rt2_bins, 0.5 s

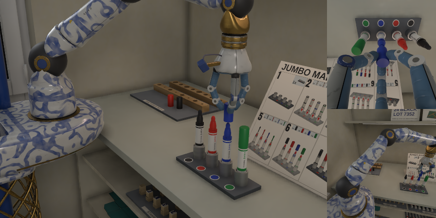R 348 -482 201, -1 2 -100, 53 85 2, 17, tips 0 -15 145, 16 9 146, -15 9 145. Base. Camera -291 -1138 522, 53 78 -34, 83 -56 -1

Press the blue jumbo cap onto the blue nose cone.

0 128 128 102 128 128 128 251 128 128 128 128 128 128 128 128 128 128 128 128
